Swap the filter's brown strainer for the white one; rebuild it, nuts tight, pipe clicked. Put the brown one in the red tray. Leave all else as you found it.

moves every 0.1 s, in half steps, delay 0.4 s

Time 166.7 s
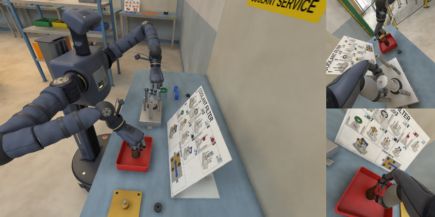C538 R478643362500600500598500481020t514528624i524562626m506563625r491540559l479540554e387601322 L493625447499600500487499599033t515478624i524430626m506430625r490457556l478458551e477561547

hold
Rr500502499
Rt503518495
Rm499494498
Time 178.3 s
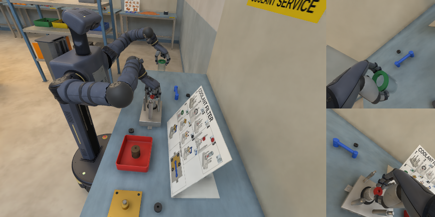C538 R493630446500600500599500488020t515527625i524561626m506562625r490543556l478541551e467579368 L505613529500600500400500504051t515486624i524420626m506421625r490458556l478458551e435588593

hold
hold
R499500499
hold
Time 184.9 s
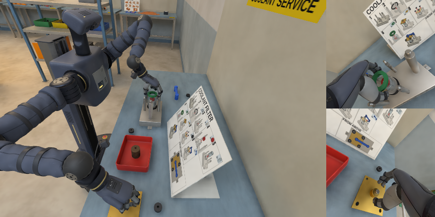C538 R476646308500600500598500480041t515519625i524575626m507575625r490540566l479539560e373602324 L492631446500600500400500504051t514486624i524420626m505421626r490457556l478458551e475548520

Rt500506500i500494500m500495500
R500500500t500506500i500494500m500495500
Rt500506500i500494500m500495500
Rt500503500i500494500m500495500
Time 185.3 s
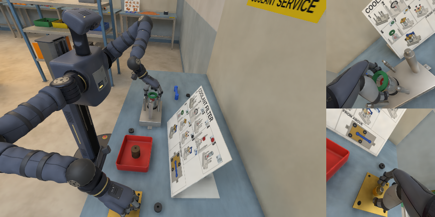C538 R476655307500600501598501480035t515522625i524572626m507572625r490540566l479539560e373602324 L492633446500600500400500504051t514486624i524420626m505421626r490457556l478458551e476549519

Rt500500499m500495500
Rt500506498i500497499m500498499
Rt501513497i499495498m499496498r500500499l500501498
Rt501520495i499492497m499494497r500500497l501500497
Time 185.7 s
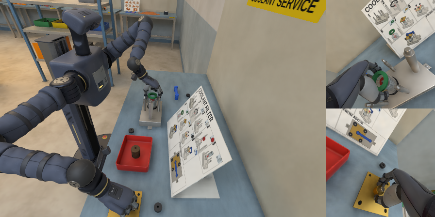C538 R476655307500600500598500480024t515527625i524566626m507566625r490540566l479539560e374602324 L492634446500600500400500504051t514486624i524420626m505421626r490457556l478458551e476549519

Rt502521494i498491497m499493497l501500497
Rr500500497l501501497
Ri498490497r500500497l501500497
Rl500500498 L500500500
Rr500500497l500500498 L500504500
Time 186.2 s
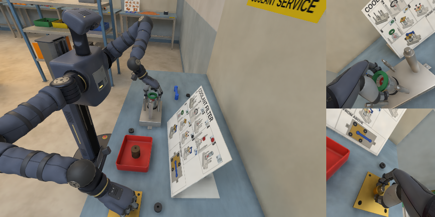C538 R476655307500600500598500480021t515528625i524564626m506564625r490540564l479539558e374602324 L492634446500600500400500504051t514486624i524420626m505421626r490457556l478458551e476549519

L500508500t500487498i500507499m501506499
Rr500501497l500501498 Lt500495500i500503500m500502500
Lt500501500i500499500m500499500
L500500500500498500500t500502500i500497500m499498500
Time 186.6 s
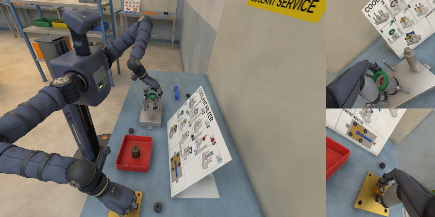C538 R476655307500600500598500480020t515529625i523564626m506564625r490540560l479539554e374602324 L492634446500600500400500504051t514486624i524420626m505421626r490457556l478458551e476549519

Rt501519494r499501499l500501499 Lt500502500i500496500m500496500
Lt500503500i500496500m500496500
Lt501509500i500491500m500490500r500502504l500501504
Rr500501499l500501499 Lm500492500r500501504l500501503
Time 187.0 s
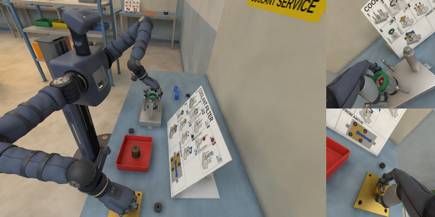C538 R476655307500600500598500480020t515529625i524564626m506564625r490541557l479540552e374602324 L492635446500600500400500503054t514488624i524419626m506420626r490457556l478458551e477550519

Lr500502507l501502505
R500496500t502521493i499488496m500491496r500501499 L500496503l500500503
R500478503t502523492m500490496 L500474503m501499500r500500504l500500503
R500458508t502524492i498487496 L499450501500502500500t500495500i500503500m501504500r500500503l501501504
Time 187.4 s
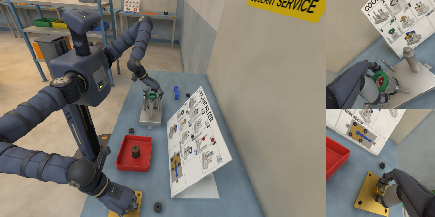C538 R476655307500600500598500480020t515529624i523564626m506564625r490542557l478541551e374602324 L492635446500600500400500503068t515494624i524411626m506412626r490459558l478459553e477549519

R500444528 L499436504500510500500t500487500i500511500m501512500l501501503
R503440548 L499434510500518500500i500511500e476480544
R507438569 L500444525500524500500t500489500i500511500m500512500r500500501
R507440583500498500500 L500458540500528500500t500496500i500505500m500506500
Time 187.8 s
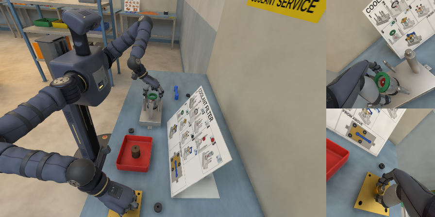C538 R476652308500600500598500480020t515529624i525564625m506564625r490543556l478542551e373602324 L493631446500600500400500503074t515498624i524409626m506409626r490459564l478460557e476549520

R507442589 L501476555500530500500t500498500i500505500m500505500
R509444591 L500488568500532500500t500497500i500504500
R507444589 L499500572500536500500
R507444589 L497510574500536500500t500495499i499504499m500503498r500500499e473552609
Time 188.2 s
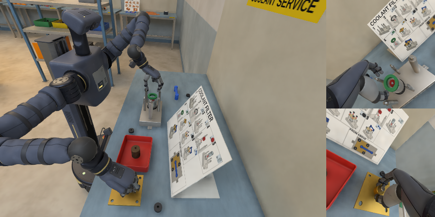C538 R477640319500600500598500480020t514529624i524564626m506564625r490543556l478542551e373602324 L492618450500600500402500517046t515484624i524422626m507423626r490460566l479461559e471545530

R507444589500498500500 L494524574500536500500t500498500i500501500m500500499r500500499e468558603
R507444586 L492534568500538500500r500501500
R507448581 L487544561500538500500i500499500r500500501
R507454572 L486548557500536500500
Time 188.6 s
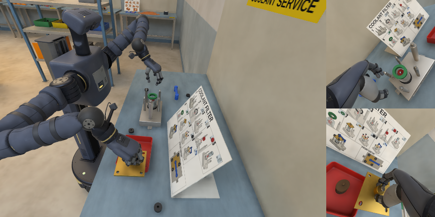C538 R478628339500600500598500480020t514529624i524564626m506564625r490543556l478542551e378601323 L492616464500600500409500542039t515481624i524427626m507426626r490460566l479461559e468552552

R504466552t504524492 L484552552500536500500
R501478533 L483554551500538500500
R500490517 L482552552501538501500
R499496504 L479550552501536501500
